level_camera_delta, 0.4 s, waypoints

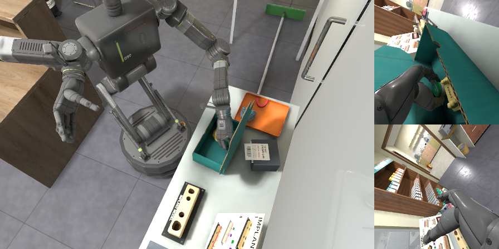R -324 614 375, 65 10 -76, -73 36 -58, 96, tips 15 -12 123, 21 106 124, 4 106 125, -13 107 122, -28 104 102. L 135 1110 551, 46 87 -18, 36 0 93, 35, tips 15 -22 124, 24 -72 125, 6 -72 126, -10 -42 56, -22 -42 51. Base. Camera 1135, -5 86 51, 100 5 0

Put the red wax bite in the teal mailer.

R500500500 L499424505500498500509t500505500i500496500m500495500r500501506l500501504 B500500500
